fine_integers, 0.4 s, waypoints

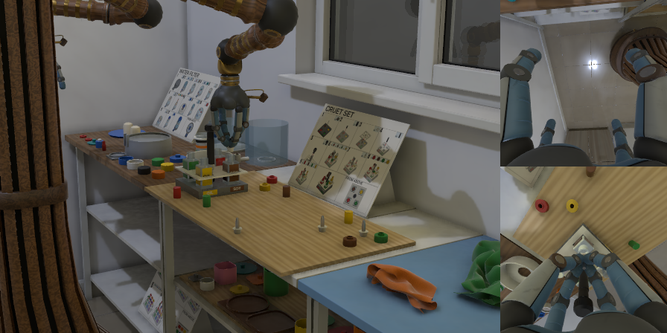R 549 -7 177, 0 0 -100, -100 1 0, 4, tips 0 -11 180, 12 0 179, 0 13 180, -12 0 179. L 111 655 309, 0 0 -100, 66 -75 0, 195, tips 0 110 179, 110 0 179, 0 -110 179, -110 0 179. Base. Camera -548 -2062 698, 48 84 -25, 87 -49 0
54943,-741,17701,-22103,22300,-1,441,0,-1103,17963,1234,50,17949,-22,1298,17980,-1221,6,17867,11076,65493,30937,-29368,-11041,-1,19540,0,10971,17885,10970,3,17886,-3,-10982,17879,-10981,0,17880,0,0,0

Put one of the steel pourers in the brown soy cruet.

55031,-797,16784,-22097,22299,-5,0,0,-20,17359,-340,45,17050,178,-302,17080,79,105,17167,11079,65499,30934,-29369,-11042,-2,19540,0,10971,17885,10970,3,17886,-4,-10982,17879,-10981,-1,17880,-2,4,0
